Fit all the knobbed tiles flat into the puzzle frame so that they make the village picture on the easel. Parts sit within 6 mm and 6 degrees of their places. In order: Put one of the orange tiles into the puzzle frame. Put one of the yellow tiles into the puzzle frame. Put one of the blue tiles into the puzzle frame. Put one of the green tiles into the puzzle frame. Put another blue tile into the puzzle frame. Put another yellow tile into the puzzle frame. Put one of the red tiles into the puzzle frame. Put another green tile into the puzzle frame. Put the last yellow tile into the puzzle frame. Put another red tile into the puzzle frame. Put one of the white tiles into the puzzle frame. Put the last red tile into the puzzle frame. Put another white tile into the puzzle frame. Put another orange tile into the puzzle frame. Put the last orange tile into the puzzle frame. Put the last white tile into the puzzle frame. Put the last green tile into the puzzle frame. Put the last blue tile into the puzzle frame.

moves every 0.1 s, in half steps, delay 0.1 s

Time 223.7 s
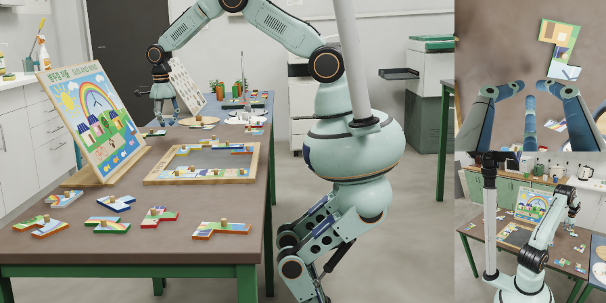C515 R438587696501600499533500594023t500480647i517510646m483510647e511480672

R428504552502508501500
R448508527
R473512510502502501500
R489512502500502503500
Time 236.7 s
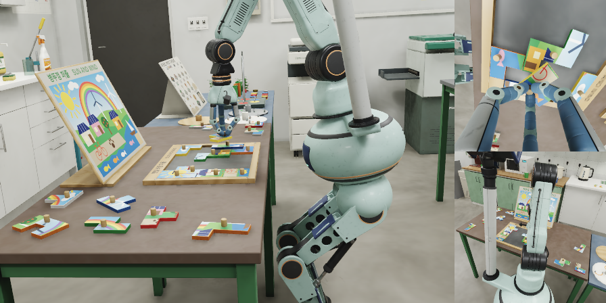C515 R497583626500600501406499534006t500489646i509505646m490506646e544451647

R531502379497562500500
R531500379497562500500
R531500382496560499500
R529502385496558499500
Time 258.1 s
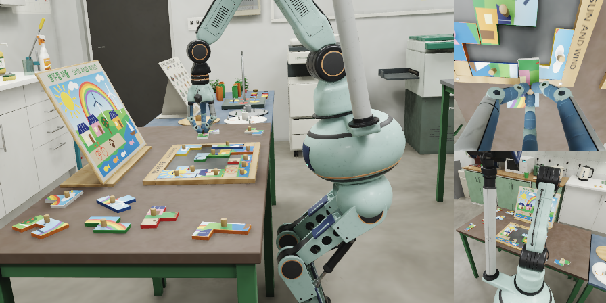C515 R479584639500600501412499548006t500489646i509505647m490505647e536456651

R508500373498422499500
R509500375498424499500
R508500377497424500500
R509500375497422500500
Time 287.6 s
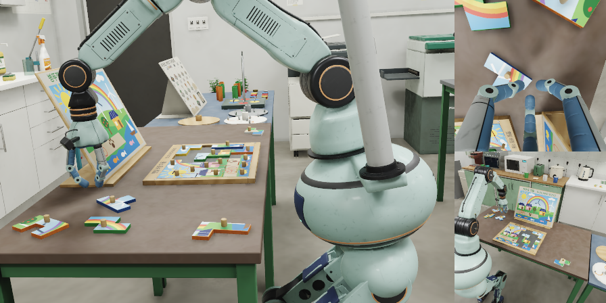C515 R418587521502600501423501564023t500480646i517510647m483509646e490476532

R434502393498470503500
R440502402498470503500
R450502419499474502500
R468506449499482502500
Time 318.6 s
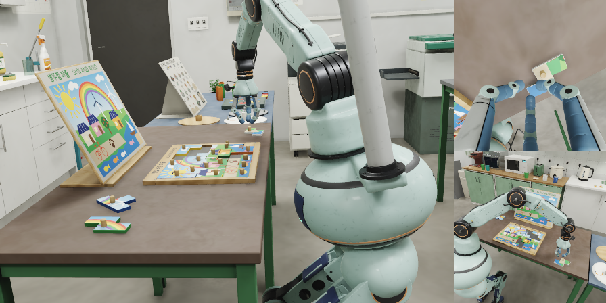C515 R517587689501600500596499528023t500480647i517509646m483510647e532488612

R504514515502514501500
R501512506
R500508500
hold
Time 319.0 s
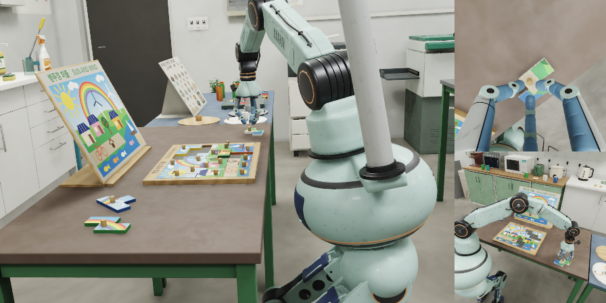C515 R518590694500600500599500514023t500480647i517509646m483510647e533493615

hold
hold
R499504502
R498510503
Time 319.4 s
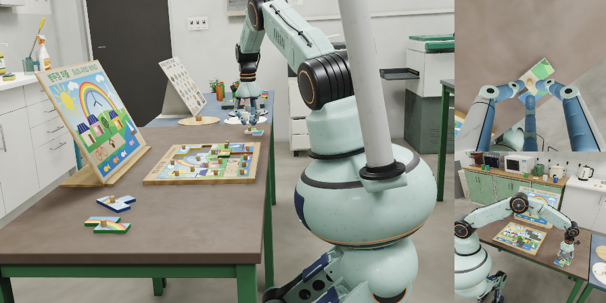C515 R518590694500600500599500514023t500480647i517509646m483510647e533493615

R499516502
R499520502
R499518502
R499514502
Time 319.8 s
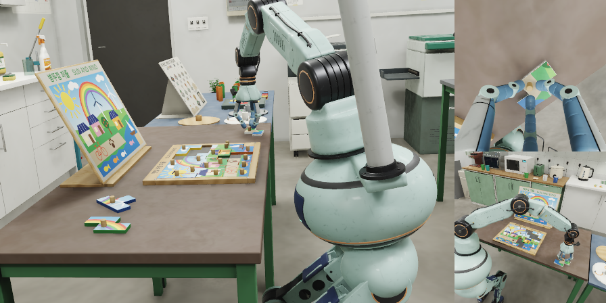C515 R518594694500600500599500514023t500480647i517509646m483510647e533495616

R498508499
hold
hold
hold
Rt500506500i496498500m505497500
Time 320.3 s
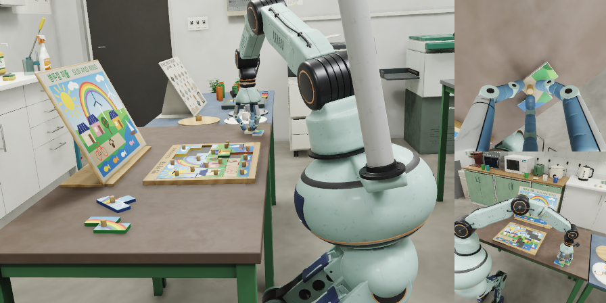C515 R518595694500600500599500514023t500480647i517509646m483510647e532496617

hold
Rt500506500i496498500m505497500
Rt500506500i496498500m505497500
Rt500506500i496498500m505497500
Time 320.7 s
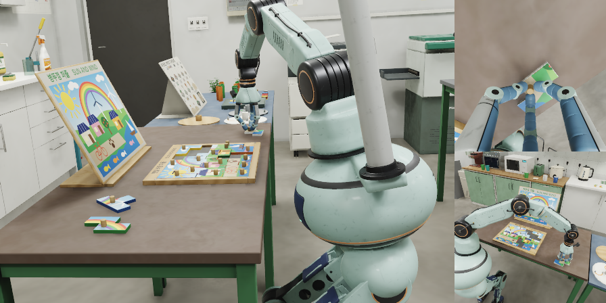C515 R518595694500600500599500514012t500487647i513507647m488507647e532496617

Rt500501499i496498500m501499499
Rt500505498i496497498m505496497
Rt500511494i488493493m513492492
Rt500516491i483490488m519489487
Rt500512493i486492491m516491490
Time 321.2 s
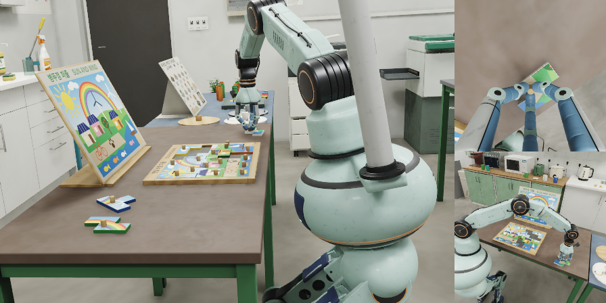C515 R518595694500600500599500514008t500489647i511506647m489507647e532496617

R500496500
R500490500m515490491
R500476500i487493492
R500456500
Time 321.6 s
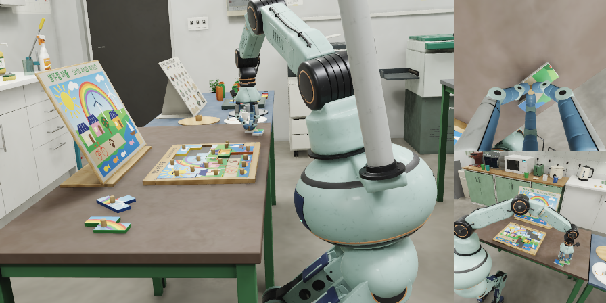C515 R518594694500600500599500514007t500490646i510506646m490507647e533496616

R500450490500494500500
R497460473500484500500
R492476447500470500500
R487490416498454499500
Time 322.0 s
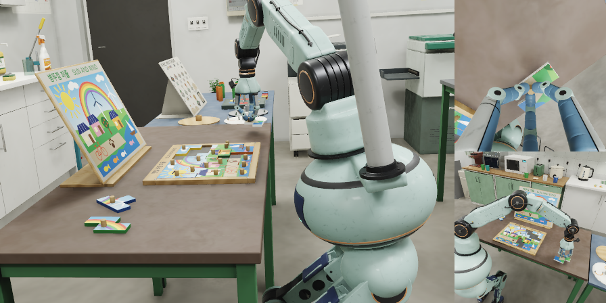C515 R517585692500600501598500520007t500490646i510506646m490506647e533489612

R483496394498444499500t500512494i486492491m516490490
R480498384500442500500t500514493i484491489m518489488
R480500382498442499500t500515492i482490488m520487487
R481500380498440499500t500516491i481490487m521487485
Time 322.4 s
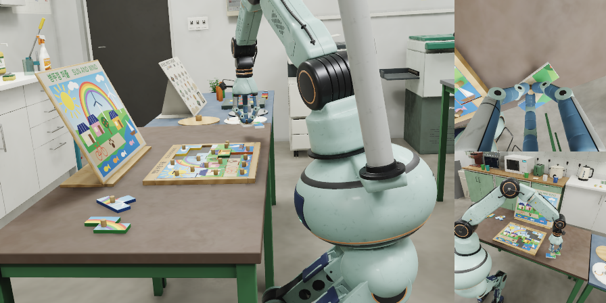C515 R514584670500600501583500556006t500490646i510506646m490506647e529473599

R481500380498440499500
R481500380498440499500
R481500380498440499500
R480500382498440499500
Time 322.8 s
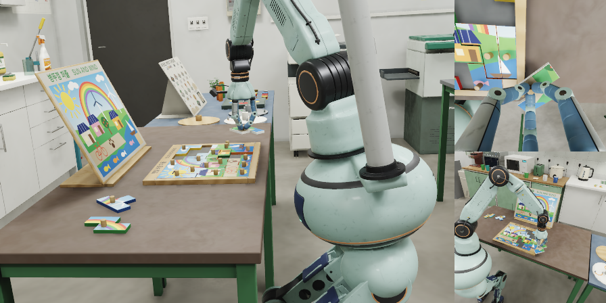C515 R510584643500600501549499587006t500490646i510506646m490506647e527461582

R480500382497442500500
R479500379497442500500
R481500390498444499500
R485500405498448499500
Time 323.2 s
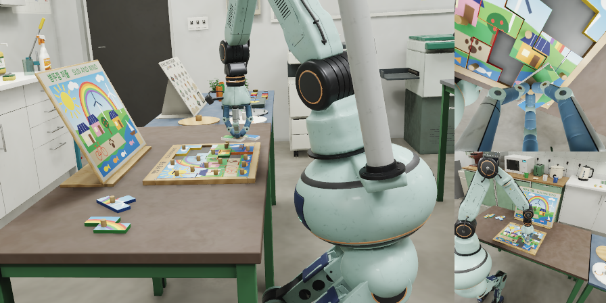C515 R506584617500600501506499600006t500490646i510506646m490506647e528454566

R489510430497460500500
R492526460497478500500
R495532484497490500500t500513493i484492490m518489488
R497528498t500511494i487493492m515490490
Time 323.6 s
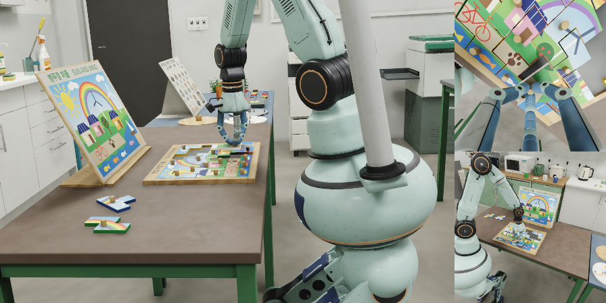C515 R504587601500600501476499597006t500490646i510506646m490506647e528451559

R500518500500500500500
hold
R500502500
hold
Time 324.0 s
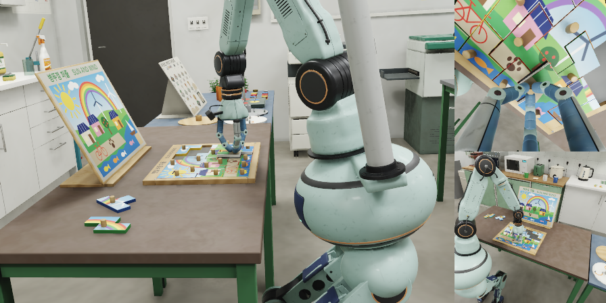C515 R503591600500600500475500597006t500490646i510506646m490506647e525453561

hold
R500500500501498498500
R498500499501496496500
R498502499
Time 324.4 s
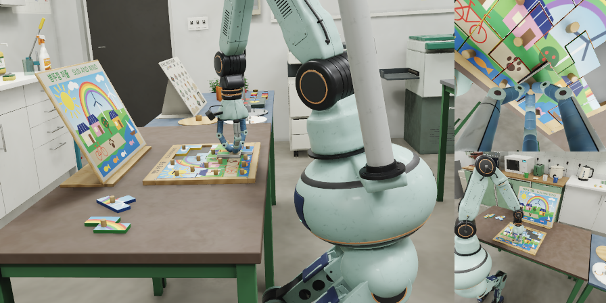C515 R504591600500600501474500597006t500490646i510506646m490506647e525453561

R500504500
R500506500
R500510500
R500510500
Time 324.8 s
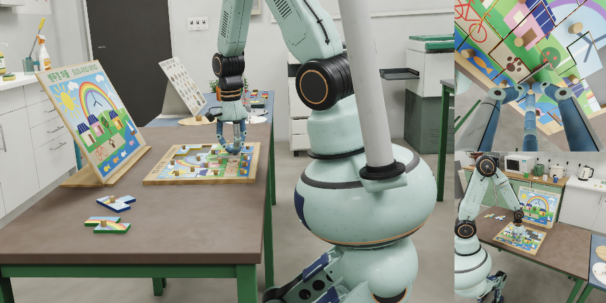C515 R503592600502600501473500596006t500490646i510506646m490506647e524454562

R500510500
hold
hold
Rt499509496i489495494m513492493
